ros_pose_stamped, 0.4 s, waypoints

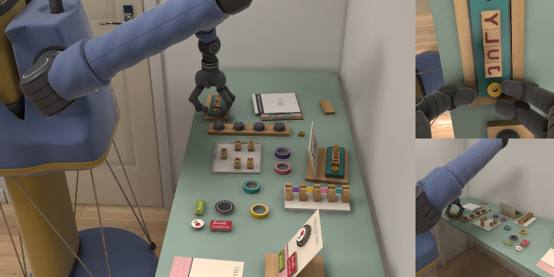R 503 153 21, 0 0 -100, 98 -21 0, 30, tips 0 -24 158, 15 32 161, -15 25 160. Base. Camera 575 -1553 985, -5 84 -53, 100 3 -4
pose: {position: {x: 0.5027, y: 0.1528, z: 0.0211}, orientation: {x: -0.778, y: -0.628, z: 0.000, w: 0.000}}
gripper: {position: 0.0297}
thumb: {thumb_x: 0.0000, thumb_y: -0.0237, thumb_z: 0.1581}
index: {index_x: 0.0152, index_y: 0.0316, index_z: 0.1613}
middle: {middle_x: -0.0152, middle_y: 0.0254, middle_z: 0.1598}
base: {forward: 0.0000, left: 0.0000, turn_left: 0.000}

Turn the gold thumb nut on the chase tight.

pose: {position: {x: 0.5043, y: 0.1331, z: 0.0211}, orientation: {x: -0.778, y: -0.628, z: 0.003, w: 0.001}}
gripper: {position: 0.0287}
thumb: {thumb_x: 0.0000, thumb_y: -0.0262, thumb_z: 0.1582}
index: {index_x: 0.0152, index_y: 0.0229, index_z: 0.1588}
middle: {middle_x: -0.0152, middle_y: 0.0254, middle_z: 0.1597}
base: {forward: -0.0002, left: 0.0000, turn_left: 0.000}
